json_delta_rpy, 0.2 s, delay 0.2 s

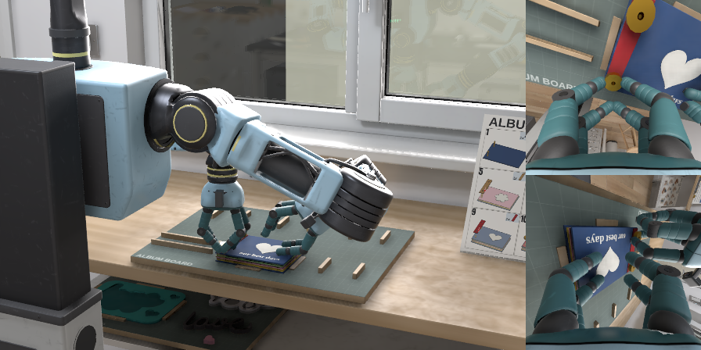R 362 -237 865, -6 76 -64, -6 64 77, 30, tips 19 -22 131, 19 24 131, -19 23 131, -19 -22 131. L 310 -141 853, -7 -2 -100, 31 -95 0, 17, tips 19 16 130, 19 -17 131, -19 -5 127, -19 5 127. Base. Camera -1130 -885 1513, 87 40 -30, 41 -91 -1

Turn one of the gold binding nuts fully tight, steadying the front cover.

{"right": {"position": {"x": -0.1, "y": 0.3, "z": 0.2}, "grip": 0.36, "ring": {"ring_x": 0.0, "ring_y": -1.3, "ring_z": 0.1}}, "left": {"position": {"x": 2.5, "y": 5.8, "z": 0.0}, "rotation": {"roll": 0.0, "pitch": 0.0, "yaw": -20.7}, "grip": 0.02, "middle": {"middle_x": 0.0, "middle_y": 1.3, "middle_z": 0.4}}}
